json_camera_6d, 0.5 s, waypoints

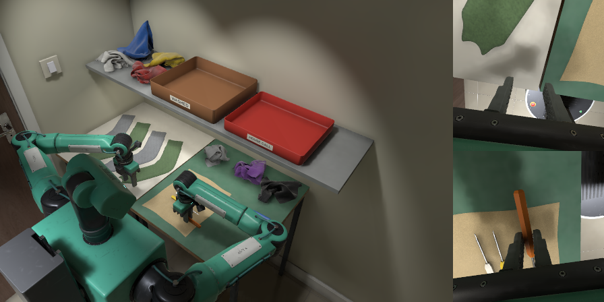R -159 275 1409, -3 76 65, -61 50 -62, 15. L -420 130 1488, -3 75 66, 80 41 -43, 46. Base. Camera 1960, 3 -75 -66
{"right": {"position": [-0.159, 0.275, 1.409], "rotation": [0.794, 0.412, -0.447, -0.607, 0.503, -0.615], "gripper": 0.015}, "left": {"position": [-0.420, 0.130, 1.488], "rotation": [0.595, -0.518, 0.614, 0.803, 0.408, -0.434], "gripper": 0.046}, "base": [0.000, 0.000, 0.000]}

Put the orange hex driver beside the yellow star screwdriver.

{"right": {"position": [-0.196, 0.235, 1.453], "rotation": [0.794, 0.415, -0.444, -0.607, 0.506, -0.612], "gripper": 0.010}, "left": {"position": [-0.420, 0.130, 1.488], "rotation": [0.595, -0.518, 0.614, 0.803, 0.408, -0.435], "gripper": 0.046}, "base": [0.000, 0.000, 0.000]}
